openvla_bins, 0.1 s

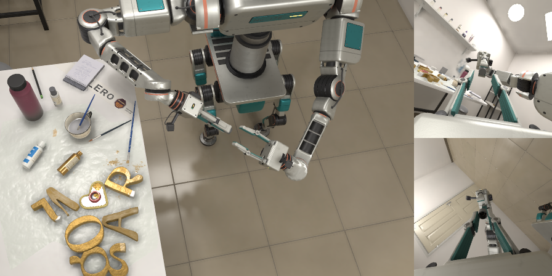R 56 -37 1457, 81 44 39, -41 -5 91, 23. L 120 -2 1487, -81 -44 -39, 42 -90 14, 50. Camera 2194, 8 -46 -88

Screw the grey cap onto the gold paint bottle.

128 128 128 128 128 128 0 123 126 125 128 128 128 89
